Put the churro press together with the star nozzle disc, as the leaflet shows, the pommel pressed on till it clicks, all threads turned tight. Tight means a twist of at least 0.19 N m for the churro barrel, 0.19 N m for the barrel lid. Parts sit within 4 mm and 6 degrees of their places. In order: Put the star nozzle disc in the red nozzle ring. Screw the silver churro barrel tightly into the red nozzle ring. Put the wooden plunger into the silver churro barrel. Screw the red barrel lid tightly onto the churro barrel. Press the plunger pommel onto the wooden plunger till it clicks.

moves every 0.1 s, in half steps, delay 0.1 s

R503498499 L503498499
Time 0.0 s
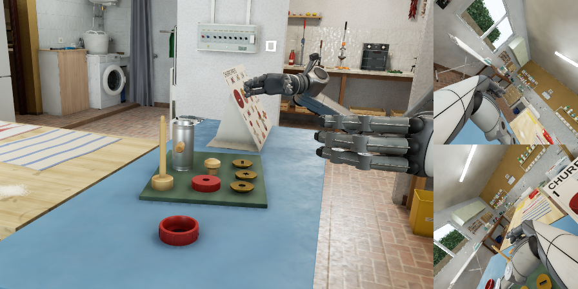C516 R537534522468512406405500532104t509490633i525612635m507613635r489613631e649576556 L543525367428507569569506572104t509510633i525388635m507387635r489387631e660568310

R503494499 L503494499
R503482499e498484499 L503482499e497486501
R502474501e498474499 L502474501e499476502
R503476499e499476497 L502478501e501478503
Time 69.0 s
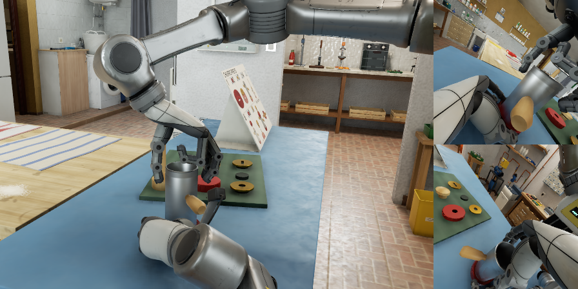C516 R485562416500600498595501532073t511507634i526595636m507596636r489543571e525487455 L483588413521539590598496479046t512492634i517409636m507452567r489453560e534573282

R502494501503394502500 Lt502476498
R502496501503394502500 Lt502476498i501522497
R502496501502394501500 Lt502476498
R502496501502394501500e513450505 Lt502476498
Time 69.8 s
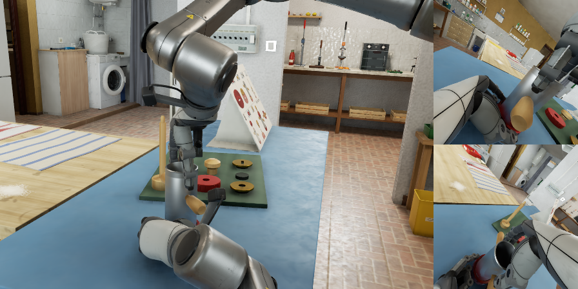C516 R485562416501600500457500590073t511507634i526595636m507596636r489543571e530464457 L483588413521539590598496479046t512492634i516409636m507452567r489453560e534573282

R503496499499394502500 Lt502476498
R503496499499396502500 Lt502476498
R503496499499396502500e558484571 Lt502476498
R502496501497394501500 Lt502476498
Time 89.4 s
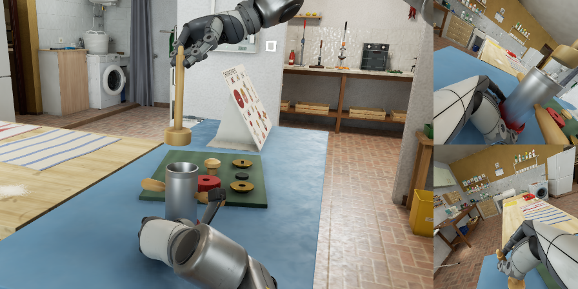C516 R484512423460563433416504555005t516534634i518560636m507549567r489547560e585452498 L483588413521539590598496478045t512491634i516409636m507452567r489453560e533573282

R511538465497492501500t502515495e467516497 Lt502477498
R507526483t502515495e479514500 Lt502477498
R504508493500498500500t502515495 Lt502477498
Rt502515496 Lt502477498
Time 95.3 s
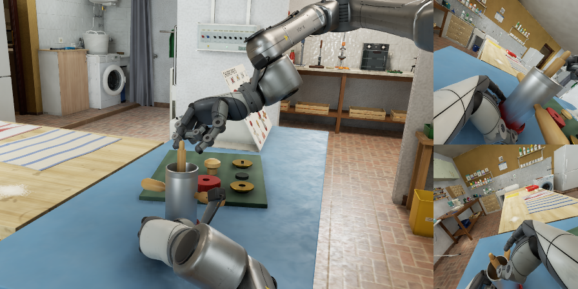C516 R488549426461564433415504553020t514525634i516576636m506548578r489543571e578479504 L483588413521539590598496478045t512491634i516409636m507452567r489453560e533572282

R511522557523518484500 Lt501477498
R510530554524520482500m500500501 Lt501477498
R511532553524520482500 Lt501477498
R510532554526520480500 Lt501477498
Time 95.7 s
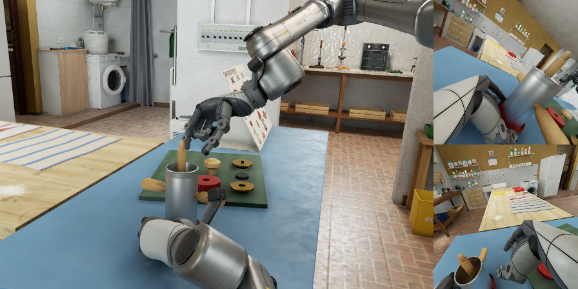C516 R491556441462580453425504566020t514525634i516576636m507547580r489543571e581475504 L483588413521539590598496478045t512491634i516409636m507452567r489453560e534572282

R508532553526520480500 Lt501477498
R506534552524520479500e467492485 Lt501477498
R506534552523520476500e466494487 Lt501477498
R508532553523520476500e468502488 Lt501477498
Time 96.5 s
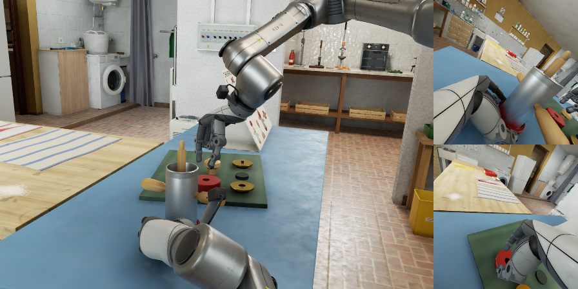C516 R494571465483598487447502585020t514525634i516576636m507547580r489543571e572474500 L483588413521539590598496478045t512491634i516409636m507452567r489453560e533573282

R501520531518520473500 Lt501477498
R500514521516518477500 Lt501477498
R499504509510510487500 Lt501477498
R502500501503504495500 Lt501477498
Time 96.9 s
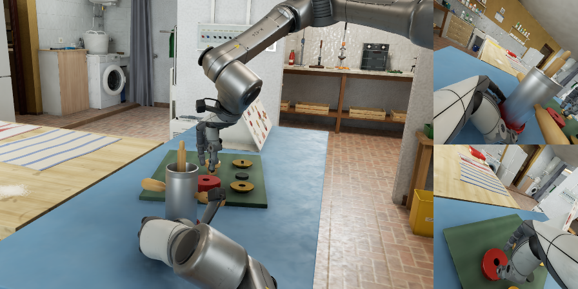C516 R495575472499600500459500591020t514525634i516576636m507547580r489543571e562476495 L483588413521539590598496478045t512492634i516410636m507452567r489453560e533573282

Lt501477498
R502498497 Lt501477498
Lt501477498
Lt501477498
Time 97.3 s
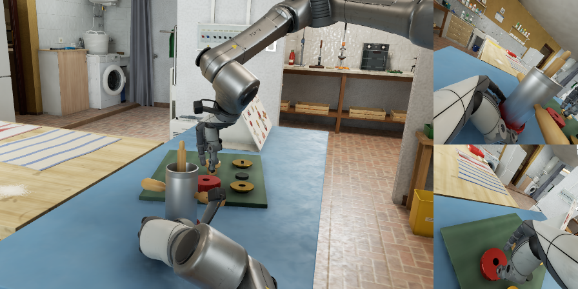C516 R495575472500600499460500591020t514525634i516576636m507547580r489543571e562476495 L483588413521539590598496478045t512492634i516409636m507452567r489453560e533573282

Lt501477498
R501496498 Lt501477498
Lt501477498
Lt501477498
Lt501477498
R502498497 Lt501477498
Rt500498501i500503501m500500503 Lt501477498
Rt498490502i501513502m499502517 Lt501477498
Rt496477502i503522502m498514539 Lt501477498
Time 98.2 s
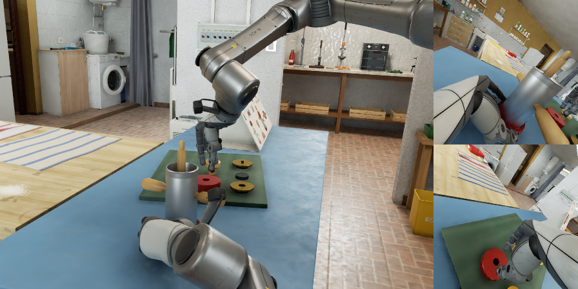C516 R495575472500600500459500591021t514525634i516577636m507547580r489543571e561476495 L483588413521539590598496478045t512491634i516409636m507452567r489453560e533573282

Rt495470499i507528499m497550550 Lt501477498
Rt496475497i504521498m498561537 Lt501477498
Ri506514497m502543515 Lt501477498
Rm503523501 Lt501477498
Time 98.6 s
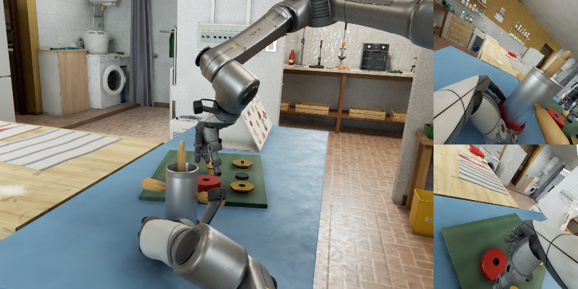C516 R495575472500600500459500591086t510496635i522606637m504589634r489543571e561476495 L483588413521539590598496478045t512492634i516409636m507452567r489453560e533573282

Lt501477498
Rt500502500i501502499m501500499 Lt501477498
R501514498t501505501i501499500m500496500 Lt501477498
R502538501i501498499 Lt501477498
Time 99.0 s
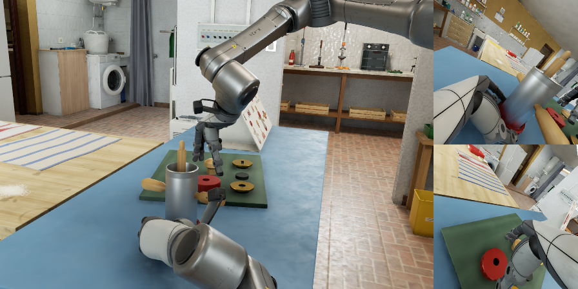C516 R495575472500600500459500591101t509492633i525609636m507609635r489543571e561477495 L483588413521539590598496478045t512491634i516409636m507452567r489453560e533573282

R502550501i501500499 Lt501477498
R503548499t500501500i500501499 Lt501477498
R502528497t500502500i500502500m500499500 Lt501477498
R502510497t500499500i500501500m500501500 Lt501477498
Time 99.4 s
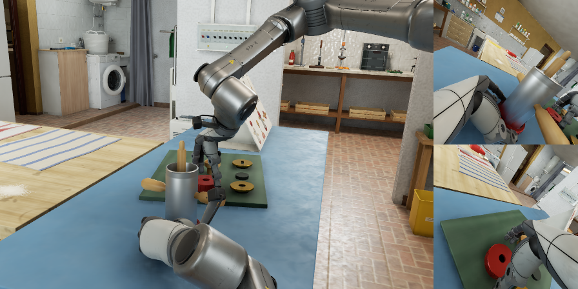C516 R495585473500600500460501591095t510495634i526607636m507607635r489543571e559482494 L483588413521539590598496478045t512492634i516409636m507452567r489453560e533573282

Rt500501500i500499500m500499500 Lt501477498
Rt500499500m500501500 Lt501477498
Lt501477498
Lt501477498
Lt501477498
R503498499 Lt501477498
Lt501477498
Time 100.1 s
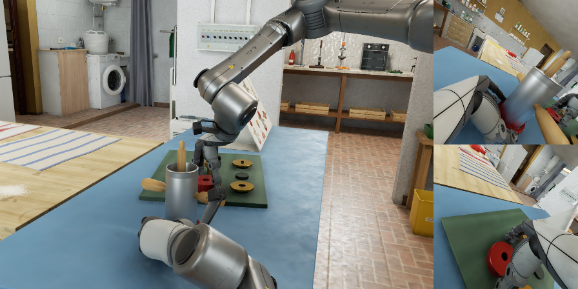C516 R495586473500600500459500591096t509495634i526607636m507607635r489543571e558482494 L483588413521539590598496478045t512492634i516409636m507452567r489453560e533573282

Lt501477498
Lt501477498
Lt501477498
Rt500501500i500498500m500498500 Lt501477498
Rt501504500i500496500m500495500 Lt501477498
Ri500496500 Lt501477498
Rt501503500i500496500m500495500 Lt501477498
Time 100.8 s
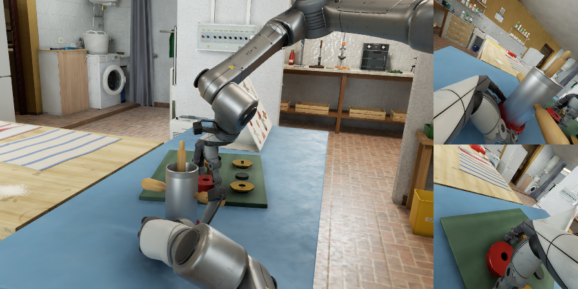C516 R495586473500600500459500591088t510498634i526603636m507603635r489543571e558483494 L483588413521539590598496478045t512491634i516409636m507452567r489453560e533573282

Rt501503500i500496500m500495500 Lt501477498
Rt501503500i500496500m500495500 Lt501477498
Rt501503500i500496500m500495500 Lt501477498
Rt501503500i500496500m500495500 Lt501477498
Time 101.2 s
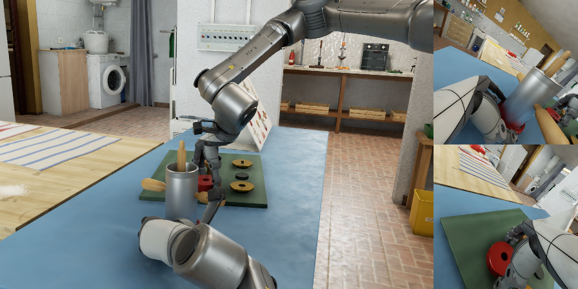C516 R495586473500600500459500591079t511502634i526598636m507597635r489543571e558483494 L483588413521539590598496478045t512491634i516409636m507452567r489453560e533573282

Rt501503500i500496500m500495500 Lt501477498
Rt501503500i500496500m500495500 Lt501477498
Rt501503500i500496500m500495500 Lt501477498
Rt501504500i500496500m500495500 Lt501477498
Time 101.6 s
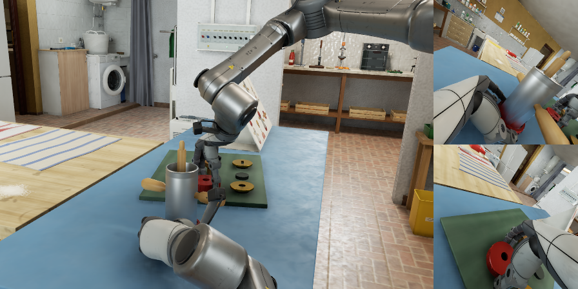C516 R495586473500600500459500591069t511506634i525593636m507591635r489543571e558483494 L483588413521539590598496478045t512492634i516409636m507452567r489453560e533573282

Rt501504500i500496500m500499500 Lt501477498
Rt500499500i500496500m500501500 Lt501477498
Rt500501500i500500499m500499500 Lt501477498
Rt501512500i500495500m500493499r500500499 Lt501477498
Rt502525498i499490499m500488498r500500497 Lt501477498
Rt502531496i499486499m500486497 Lt501477498
R501488498t502529496m500486497r500500497 Lt501477498
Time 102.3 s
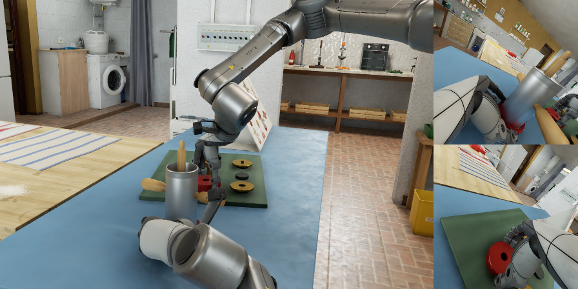C516 R495586473500600500459500591064t512509634i526590635m507589635r489544569e558483494 L483588413521539590598496478045t512492634i516409636m507452567r489453560e533573282

R500458493500498500500t502530495i499484498m500483496r500500497 Lt501477498
R498434483500492500500t502530495r500500497 Lt501477498
R497428466500480500500t502530495r500500497 Lt501477498
R493434452502468501500t502530496r500501497 Lt501477498
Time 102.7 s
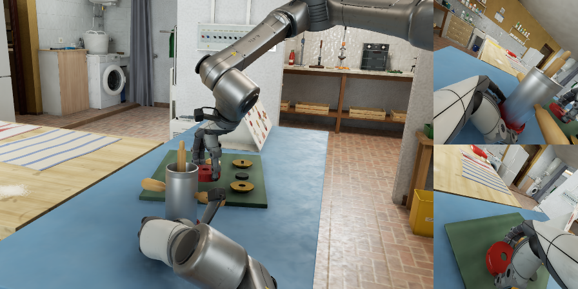C516 R495575469500600500453500588063t512509634i526589635m507588635r489544565e561476495 L483588413521539590598496478045t512491634i516409636m507452567r489453560e533573282

R491440444500462500500t502531496m499484497r500501497 Lt501477498
R491442444501462498500t502531496r500501497 Lt501477498
R491440444501462498500t502531496e501464491 Lt501477498
R490440441500464500500t502531496r500501498e501464491 Lt501477498
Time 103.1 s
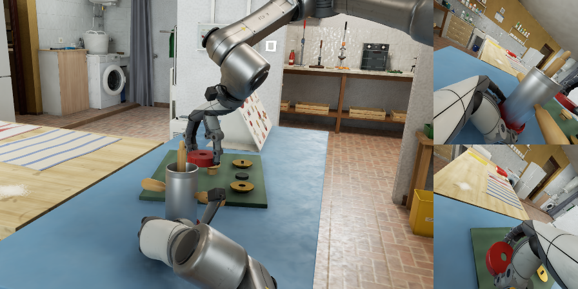C516 R493564459500600501432500574063t512509634i526589635m507588635r489545562e563471494 L483588413521539590598496478045t512492634i516409636m507452567r489453560e533573282

R490442441497464501500t502531496e504470493 Lt501477498
R490442441498462499500t502531496r500502499 Lt501477498
R490442441500462500500t502531496 Lt501477498
R489442443500462500500t502531496 Lt501477498
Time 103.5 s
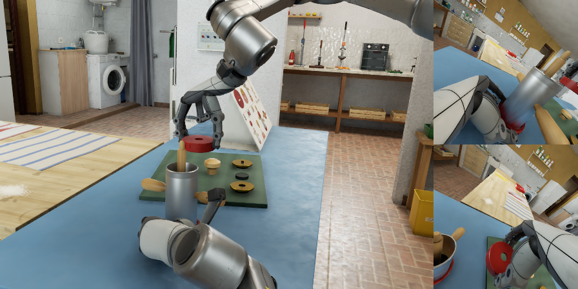C516 R490552447500600500415500552063t512509634i526589635m507588635r489546560e564463493 L483588413521539590598496478045t512491634i516409636m507452567r489453560e533573282

R490442441498462499500t502531496 Lt501477498
R491444439497462501500t502531495 Lt501477498
R491448437499464502500t502531495 Lt501477498
R490458434500464500500t502531496 Lt501477498
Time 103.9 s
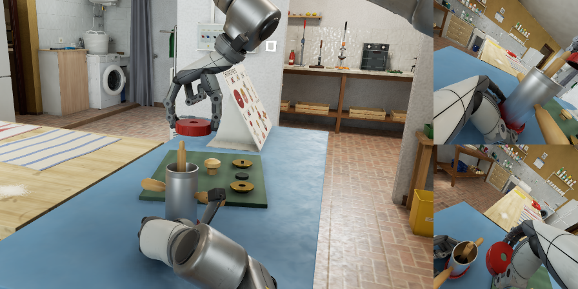C516 R488539433500600501403500522063t512509634i526589635m507588635r489547560e564457490 L483588413521539590598496478045t512491634i516409636m507452567r489453560e533573282

R489474428498462499500t502531496e474492478 Lt501477498
R489492431498464499500t502531496i498485499 Lt501477498
R492510447497472501500t502531495 Lt501477498
R495520465497482501500t502531495 Lt501477498
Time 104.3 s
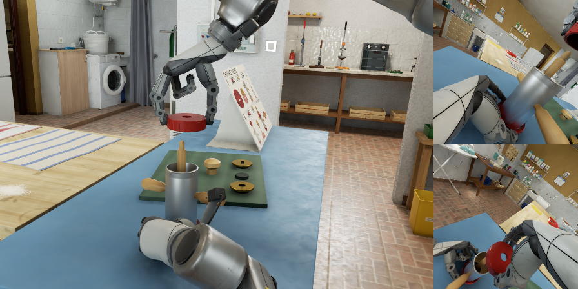C516 R485537419500600500400500497063t512509634i526589635m506588635r489547560e559457487 L483588413521539590598496478045t512491634i516409636m507452567r489453560e533573282

R498514483499490502500t502531495 Lt501477498
Rt502531495 Lt501477498
Rt502531495 Lt501477498
Rt502531495 Lt501477498
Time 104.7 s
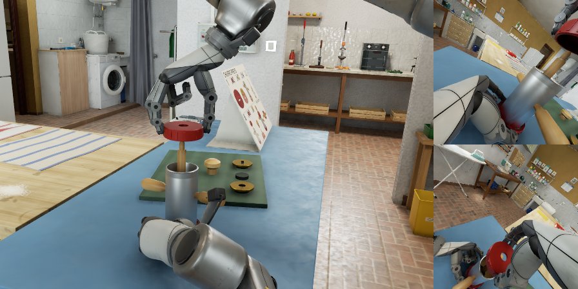C516 R485539417500600500400500492063t512509634i526589636m506588636r489547560e557458486 L483588413521539590598496478045t512491634i516409636m507452567r489453560e533573282

R501504498t502531495 Lt501477498
R500520500t502531495 Lt501477498
R499534502t502531495 Lt501477498
R499540502t502531495 Lt501477498
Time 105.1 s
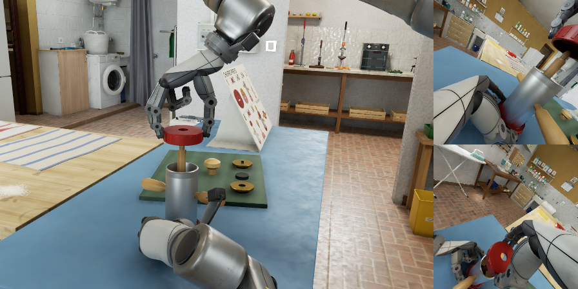C516 R484542417500600500400500493063t512509634i526589636m506588636r489547560e557459486 L483588413521539590598496478045t512491634i516409636m507452567r489453560e533573282

R501534498t502531495 Lt501477498
R502518497t502531495 Lt501477498
Rt502531495m500484496 Lt501477498
Rt502531495 Lt501477498
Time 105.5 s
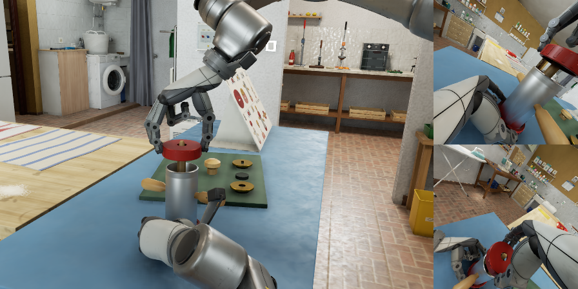C516 R484548417500600500400500493063t512509634i526589636m506588636r489547560e554463486 L483588413521539590598496478045t512492634i516409636m507452567r489453560e533573282

Rt502531495 Lt501477498
Rt502531495 Lt501477498
R501502498t501531495 Lt501477498
R502508497t501531495 Lt501477498
R504510498t501531495 Lt501477498
R504510498t501531495 Lt501477498
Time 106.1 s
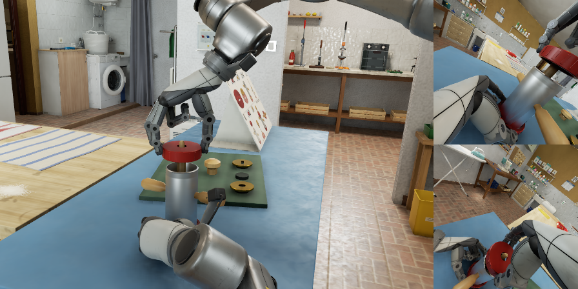C516 R484549417500600500400500493063t512509634i526589636m507588635r489547560e554463486 L483588413521539590598496478045t512491634i516409636m507452567r489453560e533573282

R504510498t501531495 Lt501477498
R502510497t501531495 Lt501477498
R502510497t501531495 Lt501477498
R503508499t501531495 Lt501477498
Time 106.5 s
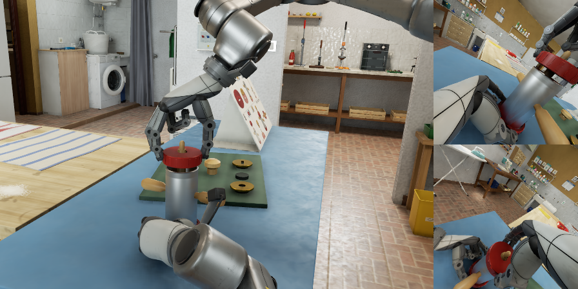C516 R484552417500600500400500493063t512509634i526589636m507588635r489547560e553465486 L483588413521539590598496478045t512491634i516409636m507452567r489453560e533573282

R504508498t501531495 Lt501477498
R504508498t501531495 Lt501477498
Rt501531495 Lt501477498
R501500498t501531495 Lt501477498
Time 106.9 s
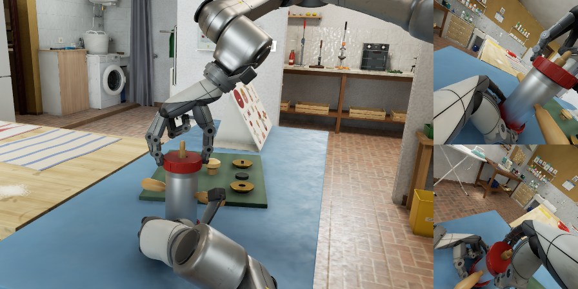C516 R484554417500600500400500493063t512509634i526589636m507588635r489547560e552466486 L483588413521539590598496478045t512491634i516409636m507452567r489453560e533573282

Rt501531495 Lt501477498
Rt501531495 Lt501477498
R504498498500508500500t501530495 Lt501477498
R504500498501544498500t501531495 Lt501477498
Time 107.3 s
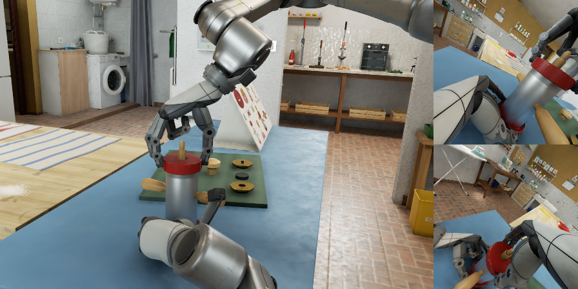C516 R484555417500600500400500493063t512509634i526589636m507588635r489547560e552467486 L483588413521539590598496478045t512492634i516409636m507452567r489453560e533573282

R504504498501582498500t501530495m500484496 Lt501477498
R504506498500600500500t501530495 Lt501477498
R504504498502604501500t501531495 Lt501477498
R504502498503604499500t501531495 Lt501477498
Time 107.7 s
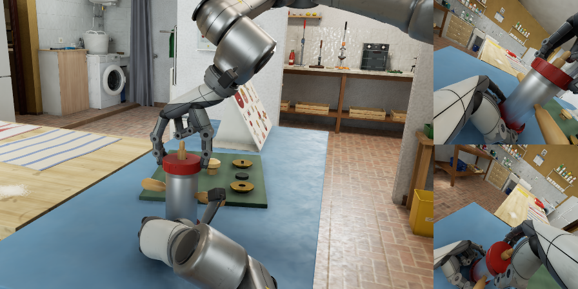C516 R485555417500600499409500542063t512509634i526589636m507588635r489547560e544468478 L483588413522539590598496478045t512491634i516409636m507452567r489453560e533573282

R504504498501604498500t501531496 Lt501477498
R504504498501606498500t501531496 Lt501477498
R505502499501606498500t501531496m500485497 Lt501477498
R505504499501604498500t501531496 Lt501477498
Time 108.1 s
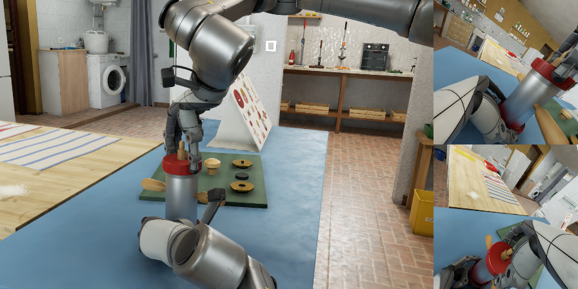C516 R485555417499600499465501594063t512509634i526589636m507588635r489547560e531473464 L483588413522539590598496478045t512491634i516409636m507452567r489453560e533573282

R504504498501604498500t501532495 Lt501477498
R504504498499604497500t501532495 Lt501477498
R504504498498604499500t501532495 Lt501477498
R504504498500604500500t501531495 Lt501477498
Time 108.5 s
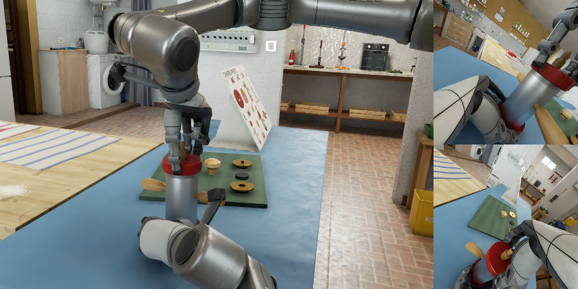C516 R485555417500600500549500587063t512509634i526589636m507588635r489547560e525485456 L483588413522539590598496478045t512491634i517409636m507452567r489453560e533573282

R504504498500604500500t501531495 Lt501477498
R503506499498604499500t501531495 Lt501477498
R503506499497604501500t501531496 Lt501477498
R503504499499604502500t501531496 Lt501477498
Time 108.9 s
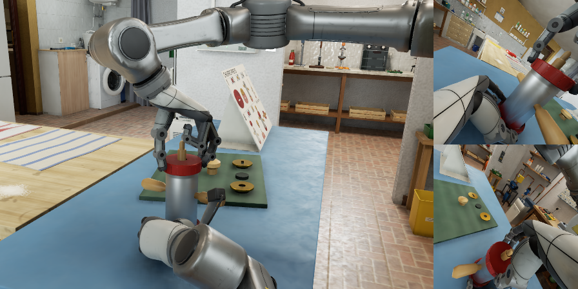C516 R485555416500600500596500528063t512509634i526589636m507588635r489547560e526494458 L483588413522539590598496478045t512491634i517409636m507452567r489453560e533573282

R503506499500604500500t502531496 Lt501477498
R503506499497606501500t502532496 Lt501477498
R503504499497606501500t502532495 Lt501477498
R502504501497604501500t502532495i498486498 Lt501477498
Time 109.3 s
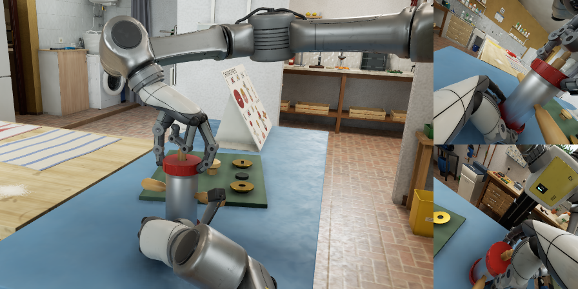C516 R485555416500600501588501453063t512508634i526588636m507587635r489547560e533500470 L483588413522539590598496478045t512492634i517410636m507452567r489453560e533573282

R502506501499604502500t502532495 Lt501477498
R502504501499606502500t502532496 Lt501477498
R502504501497606501500t502532496i498487499 Lt501477498
R501504503497604501500t502532496 Lt501477498
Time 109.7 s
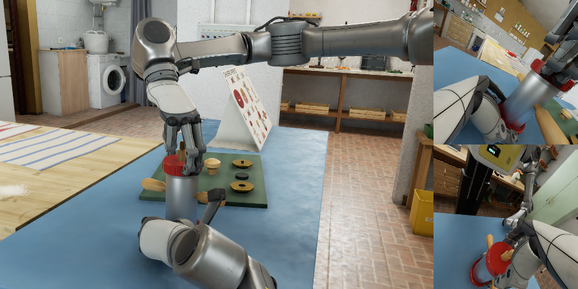C516 R485556416500600501530501405063t512508634i526588635m507587635r489547560e546501485 L483588413522539590598496478045t512492634i517410636m507452567r489453560e533573282

R502504504499604502500t502533495 Lt501477498
R503502502501606503500t502532495 Lt501477498
R504502500499598502500t502532495 Lt501477498
R504502500496560502500t502532495 Lt501477498
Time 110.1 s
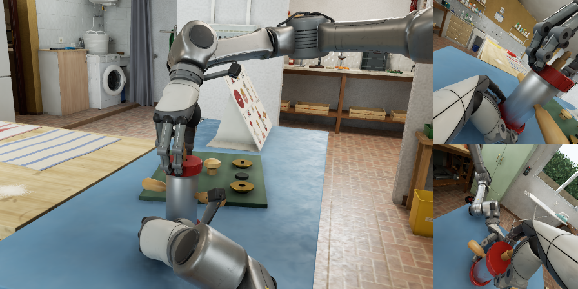C516 R484556416501600501463501407063t512509634i525589635m507588635r489547560e556496493 L483588413522539590597496478045t512492634i517410636m507452567r489453560e533572282

R504502498499522502500t502532496 Lt501477498
Rt502531496 Lt501477498
R504502498t502531496 Lt501477498
R501498498t502531496 Lt501477498
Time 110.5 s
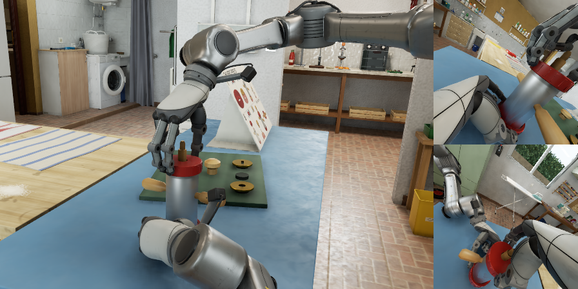C516 R484556417500600500439500421063t512509634i525589635m507588635r489547560e559490495 L483588413522539590597496478045t512492634i517410636m507452567r489453560e533572282

Rt502531495i499485498 Lt501477498
R502498497t502531495 Lt501477498
Rt502531495 Lt501477498
Rt501527497i499488499m500487497 Lt501477498
Rt500511500i499495500m500495499 Lt501477498
Rt500499500i500501500m500500501 Lt501477498
Rm500501500 Lt501477498
Ri500501500m500501500 Lt501477498
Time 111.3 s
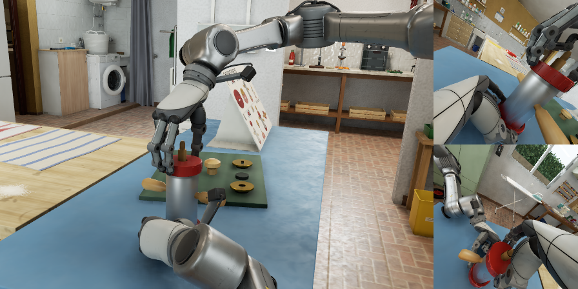C516 R484556416500600500439500420067t511506634i526590635m507590636r489547560e559490495 L483588413522539590598496478045t512492634i517410636m507452567r489453560e533573282

Rt500501500i500501500 Lt501477498
Rt500499500i500502500m500502500 Lt501477498
Rt499495500i500506500m500507500r500499502 Lt501477498
Rt499492500i500509500m500511500r500498506 Lt501477498
Rt499494500i500508500r500497507 Lt501477498
Rt500498500r500498507 Lt501477498
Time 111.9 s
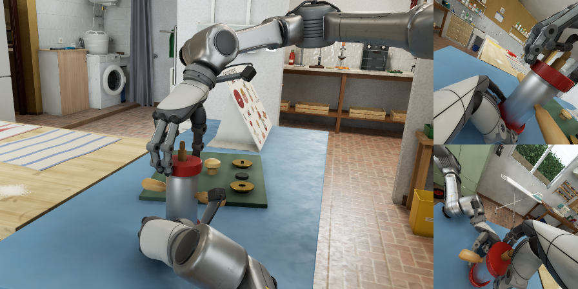C516 R484556416500600500439500420082t510500634i526598636m507598636r489545564e559490495 L483588413522539590598496478045t512492634i517410636m507452567r489453560e533573282

Rt500501500r500499505 Lt501477498
R501500498500498500500 Lt501477498
R503500499500466500500t500501500r500500502e488540493 Lt501477498
R504502500501424498500 Lt501477498
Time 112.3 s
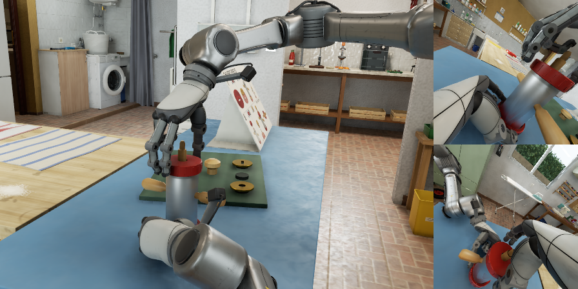C516 R484556416500600500440500420085t510500634i526601635m507601636r489544570e559491495 L483588413522539590598496478045t512492634i517410636m507452567r489453560e533573282

R503504499500400500500 Lt501477498
R500500496500394500500 Lt501477498
R503498495500392500500 Lt501477498
R503496495501392498500 Lt501477498
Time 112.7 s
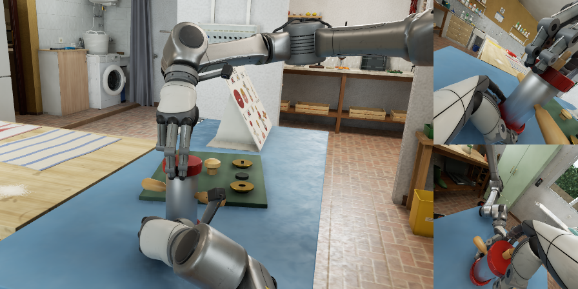C516 R485556417499600500512500401084t510500634i526601635m507601636r489544571e547503486 L483588413522539590598496478045t512492634i517410636m507452567r489453560e533573282

R502498497503394499500 Lt501476498
R502496497503394499500 Lt501477498
R502496497503394499500 Lt501477498
R502496497503394499500e437454417 Lt501477498
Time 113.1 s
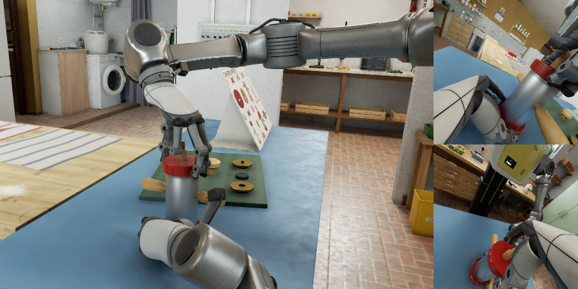C516 R485556417499600499579500439084t510500634i526601635m507601636r489544571e533501470 L483588413522539590598496478045t512492634i517410636m507452567r489453560e533573282

R502498497504394500500e448422423 Lt501477498
R501496498504394500500e458402422 Lt501477498
R503494499504394500500e469400426 Lt501476498
R503494499504394500500e479410432 Lt501477498
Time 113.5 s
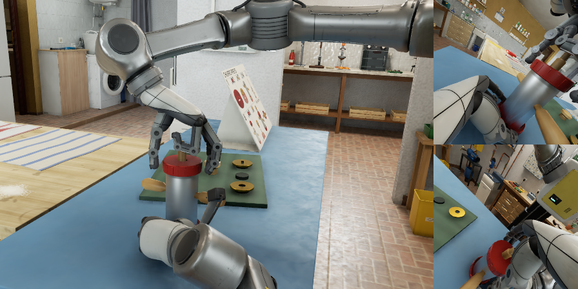C516 R485556416500600498600501503084t510500634i526601635m507601636r489544571e526488459 L483588413522539590598496478045t512492634i517410636m507452567r489453560e533573282

R503496502502394501500e488428449 Lt501477498
R503496502502394501500 Lt501477498
R503496502502396501500 Lt501477498
R502496501502396501500 Lt501477498
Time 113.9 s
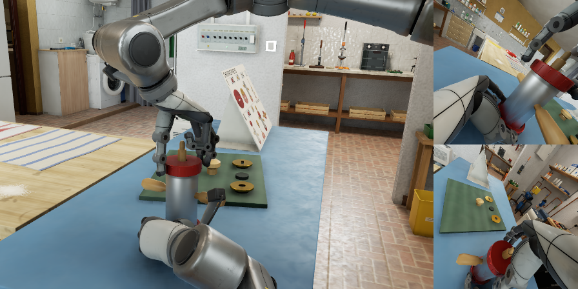C516 R485556416500600499568501574084t510500634i526601635m507601636r489544571e524471449 L483588413522539590598496478045t512492634i517410636m507452567r489453560e533573282

R502496501502394501500 Lt501477498
R502496501502394501500 Lt501477498
R503496499502394501500 Lt501477498
R503496499501394503500 Lt501477498
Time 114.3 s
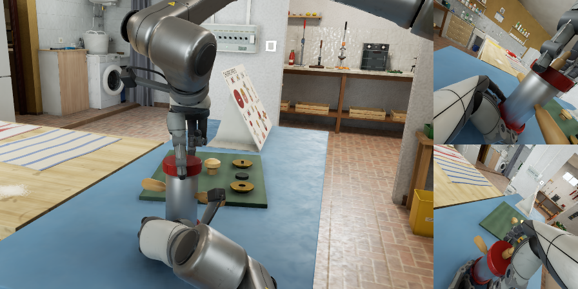C516 R485556417501600499485501599084t510500634i526601635m507601636r489544571e529461454 L483588413522539590598496478045t512492634i517410636m507452567r489453560e533573282

R503498499499396502500 Lt501477498
R503498499500396500500 Lt501477498
R502496501499396502500 Lt501477498
R503496502499394502500 Lt501477498
